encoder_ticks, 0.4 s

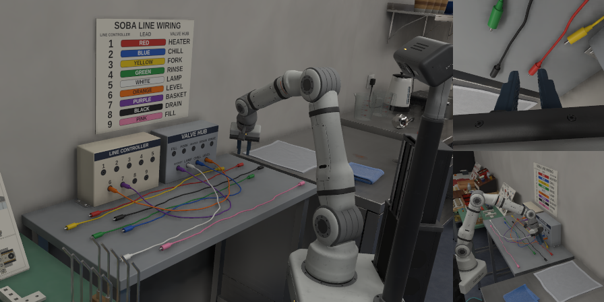R joints 58 18 101 -21 44 51, 317 -514 93, -4 -40 -91, 99 -10 1, 23. Torso joints 370. Base. Camera 436 1271 681, -3 -95 -32, -100 0 9
2708,2247,3196,1813,2548,2625,23,370,0,0,2048

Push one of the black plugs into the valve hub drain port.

2764,2298,3138,1768,2601,2785,23,370,0,0,2048
